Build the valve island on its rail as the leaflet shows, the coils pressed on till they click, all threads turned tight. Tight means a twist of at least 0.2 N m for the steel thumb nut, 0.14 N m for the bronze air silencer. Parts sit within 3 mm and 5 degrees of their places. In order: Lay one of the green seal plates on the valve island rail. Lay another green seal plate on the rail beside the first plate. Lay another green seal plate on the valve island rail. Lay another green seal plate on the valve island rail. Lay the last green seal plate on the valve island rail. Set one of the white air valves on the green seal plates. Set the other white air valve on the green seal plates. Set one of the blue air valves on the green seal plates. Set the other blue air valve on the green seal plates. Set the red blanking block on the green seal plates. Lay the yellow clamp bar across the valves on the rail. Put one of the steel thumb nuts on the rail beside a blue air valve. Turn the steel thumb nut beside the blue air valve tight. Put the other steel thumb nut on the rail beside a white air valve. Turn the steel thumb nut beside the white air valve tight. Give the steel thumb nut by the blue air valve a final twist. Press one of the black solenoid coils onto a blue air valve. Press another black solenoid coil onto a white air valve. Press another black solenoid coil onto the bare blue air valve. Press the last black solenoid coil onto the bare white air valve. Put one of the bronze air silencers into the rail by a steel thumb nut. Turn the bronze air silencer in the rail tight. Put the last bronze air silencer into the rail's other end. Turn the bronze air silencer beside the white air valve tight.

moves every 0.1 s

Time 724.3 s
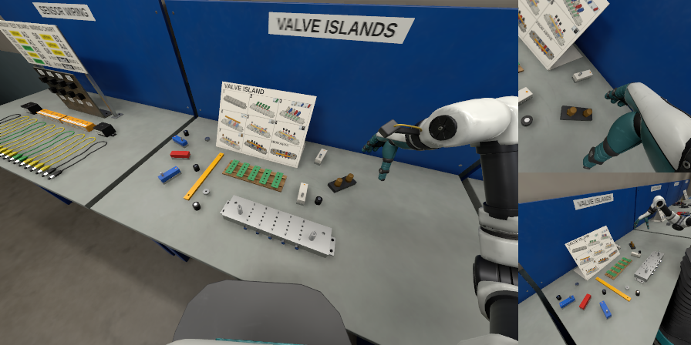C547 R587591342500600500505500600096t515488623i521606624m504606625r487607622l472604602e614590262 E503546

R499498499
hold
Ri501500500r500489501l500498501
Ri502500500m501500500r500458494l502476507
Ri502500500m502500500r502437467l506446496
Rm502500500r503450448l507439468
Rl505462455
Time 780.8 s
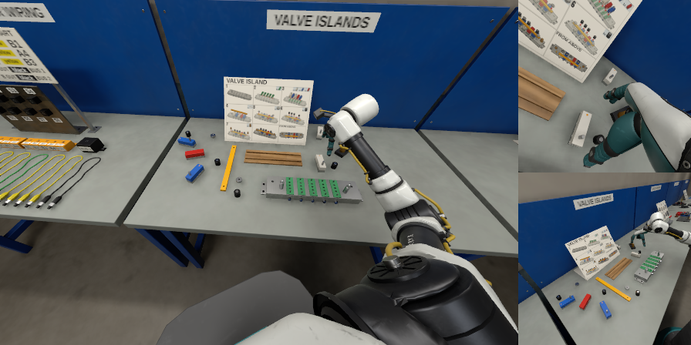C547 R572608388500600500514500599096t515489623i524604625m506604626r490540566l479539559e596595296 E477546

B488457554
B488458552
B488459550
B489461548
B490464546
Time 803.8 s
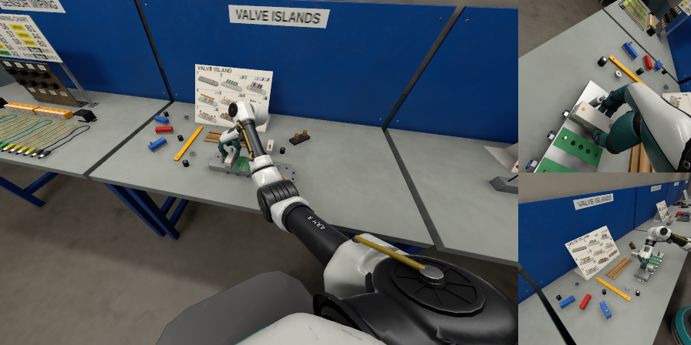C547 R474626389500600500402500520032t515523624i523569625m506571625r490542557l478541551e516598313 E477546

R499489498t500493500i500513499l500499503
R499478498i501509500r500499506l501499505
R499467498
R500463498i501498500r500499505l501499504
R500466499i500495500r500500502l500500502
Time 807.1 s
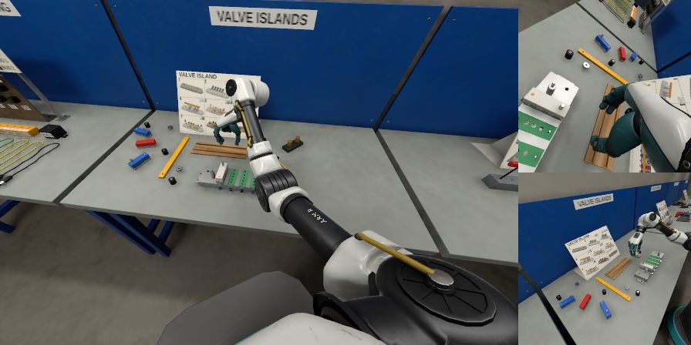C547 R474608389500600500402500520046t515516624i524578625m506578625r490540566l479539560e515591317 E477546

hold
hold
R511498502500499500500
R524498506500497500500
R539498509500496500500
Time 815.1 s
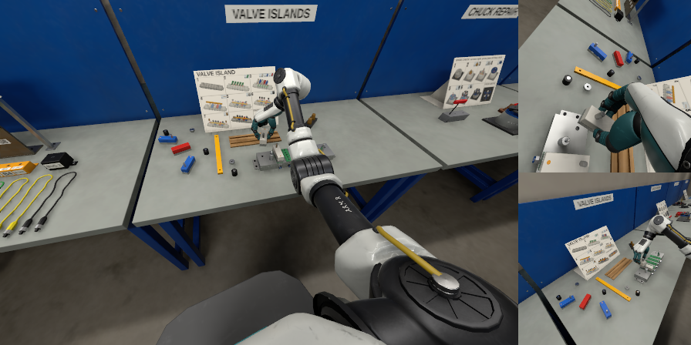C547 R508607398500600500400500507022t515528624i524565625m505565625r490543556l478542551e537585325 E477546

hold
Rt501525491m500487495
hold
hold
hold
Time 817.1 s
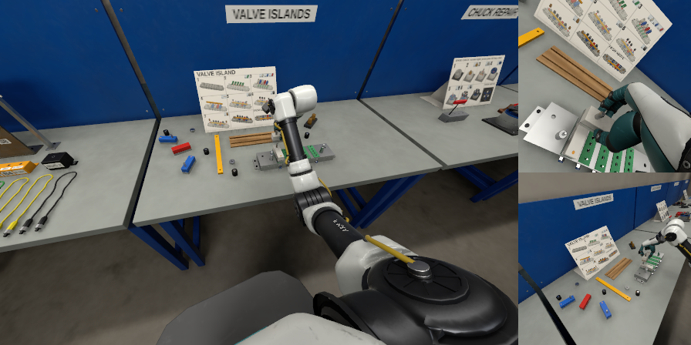C547 R526607401499600500485500599022t514528624i524565625m506565625r490543556l478542551e541605313 E477546

R513498501500531499500
R514498500500532499500
R514498500500531499500
R514498501500531499500
R514498501500531499500
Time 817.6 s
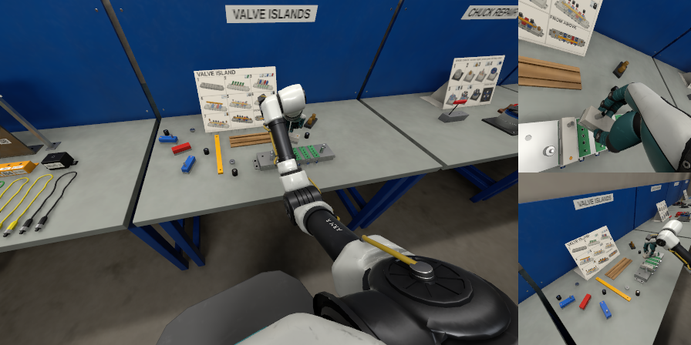C547 R534607402500600500542500591022t514528624i524565625m506565625r490543556l478542551e534604314 E477546

R513499501500531500500
R513499500500531500500
R514500500500531499500
R514501501500531499500
R513504501500531500500
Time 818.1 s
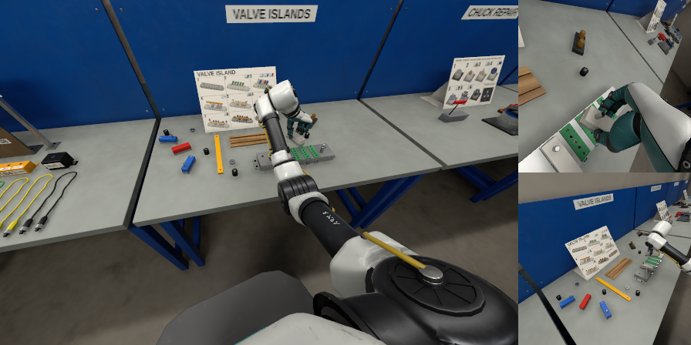C547 R542609403500600500585500552022t514528624i524565625m506565625r490543556l478542551e530597318 E477546

R512512500500527500500
R510521499500521499500
R506525499500512499500
R501524499500504500500t503523492
R499514498
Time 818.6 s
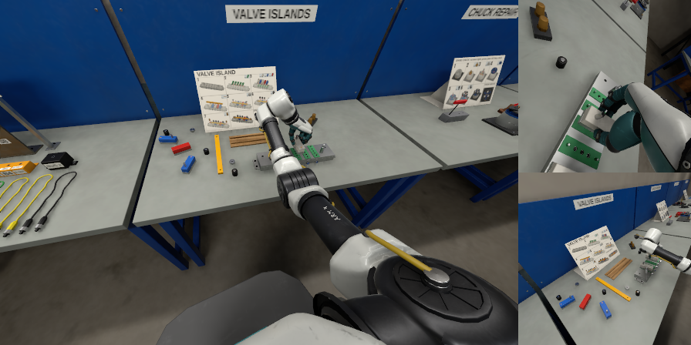C547 R547620403500600500597500523022t515528624i524565625m506565625r490543556l478542551e529594320 E477546

R499503498
hold
hold
R500502498500499500500
R501506498
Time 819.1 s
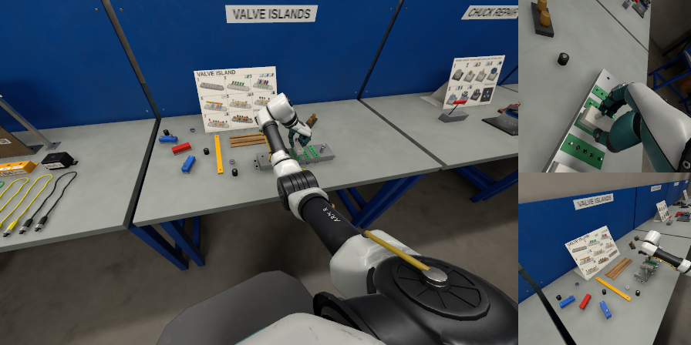C547 R547623403500600500597500524022t515528624i524565625m506565625r490543556l478542551e530595319 E477546

R501506498500499500500
R500503498
R499502498
R499503499
hold
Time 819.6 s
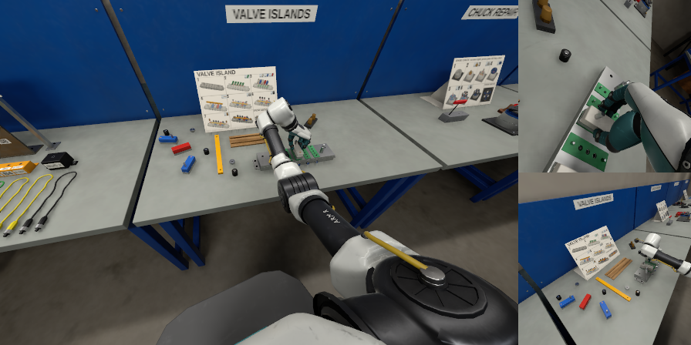C547 R547626403500600500597500525022t515528624i524565625m506565625r490543556l478542551e530596319 E477546

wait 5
R499497498
hold
hold
hold
R500499499t501512497i499494499m500494498
R500500499t500499500i500499500m500499500
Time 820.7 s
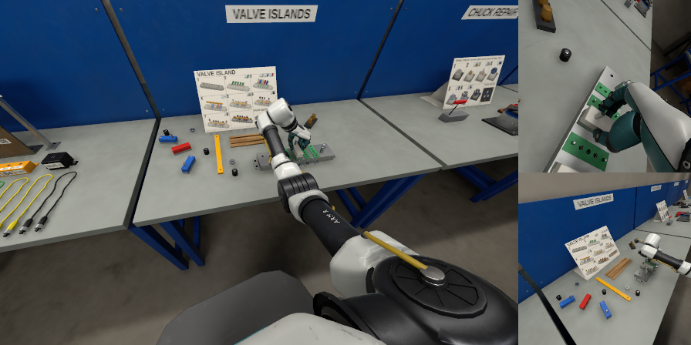C547 R547626403500600500597500525023t515527624i524566626m506565626r490543556l478542551e530596318 E477546

Rt500498500i500502500m500502500
Rt500496500i500504500m500504500
Rt500491500i500511500m500511500r500499502l500499502
R499496498t500490500i500510500m500511500r500497503l500499504
R500487498t500494500m500507500r500498506l500499503
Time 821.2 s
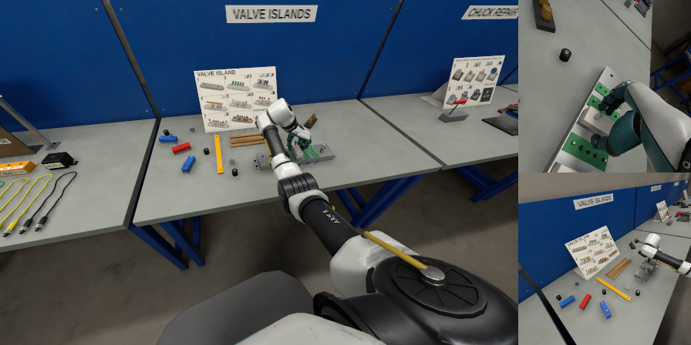C547 R547626403500600500597500525045t515517624i524576626m506577626r490541558l478541554e530596319 E477546

R500477498r500499504l501499505
R500467499
R499463499r500500502l501499504
R499466499r500500502l500500502
R499474498r500500502
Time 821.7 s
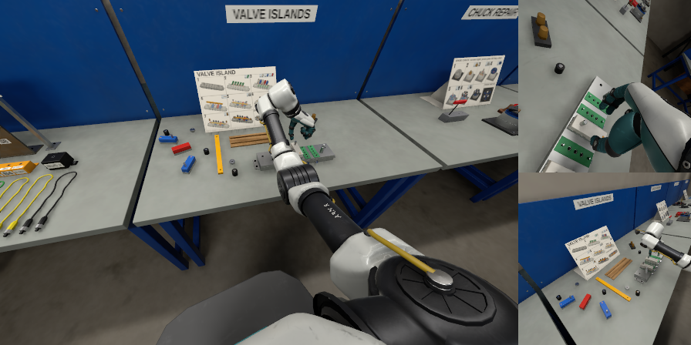C547 R547610403500600500597500525046t515516624i524577626m506577626r490540563l478539559e529591322 E477546

R500485498r500500502l500500501
Rr500500502
Rr500500502
hold
B500500501
B504501507
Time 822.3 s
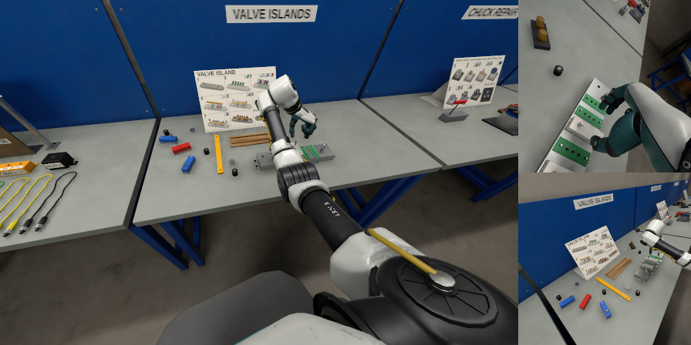C547 R547608403500600500597500525046t515516624i524577626m506577626r490540566l478539560e529589322 E477546

B512502518
B520504532
B527506544
B533508553
B538509561
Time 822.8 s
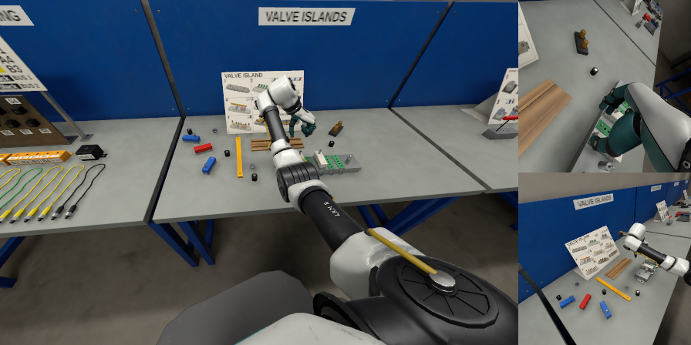C547 R546608404499600500597501525046t515516624i524578626m506577626r490540566l478539560e528589323 E477546

B540510565
B541510568
B541510567
B539510564
B535509557
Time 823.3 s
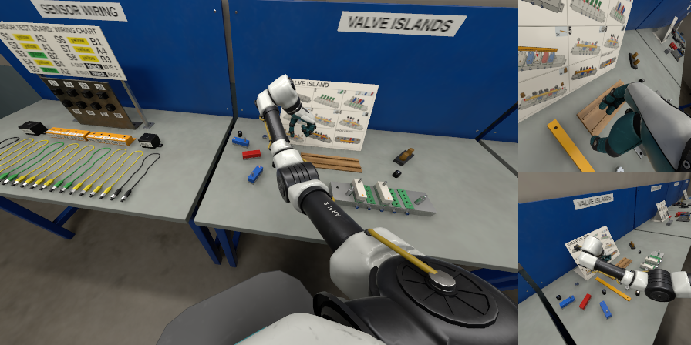C548 R547608403500600500597500525046t515516624i524577626m506577626r490540566l478539560e529589322 E477546

B529507548
B523505538
B516503526
B508501513
hold
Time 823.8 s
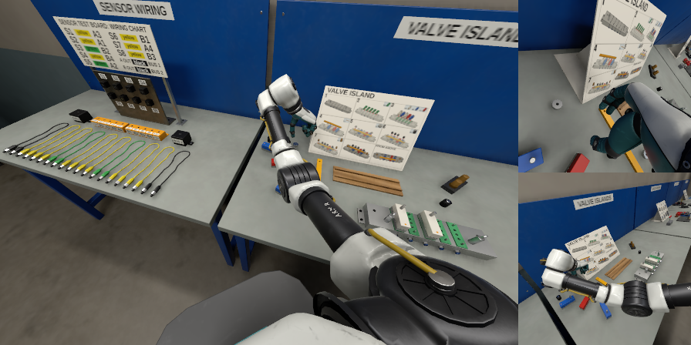C548 R548608402500600499597500525046t515516624i524577626m506577626r490540566l478539560e530590321 E477546

hold
hold
hold
hold
hold
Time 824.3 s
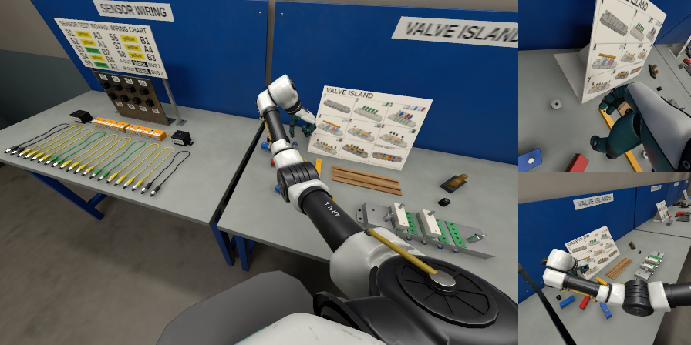C547 R547608403500600499597500525046t515516624i524577626m506577626r490540566l478539560e529589322 E477546

hold
hold
hold
hold
R490498502500493500500
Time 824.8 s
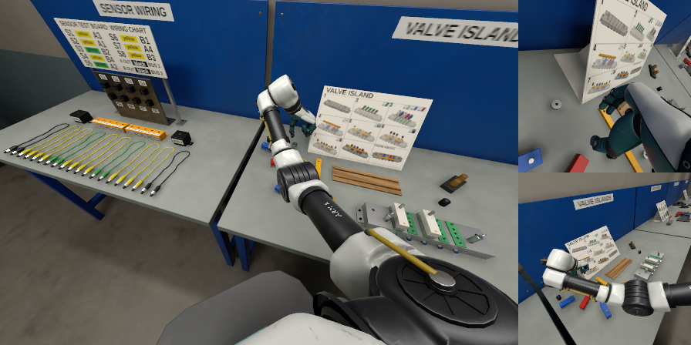C547 R547608403500600500597500525046t515516624i524577626m506577626r490540566l478539560e529589322 E477546

R480498506500484500500
R471498509500476500500
R465499511501472500500
R462500513501469500500
R461505513500468500500
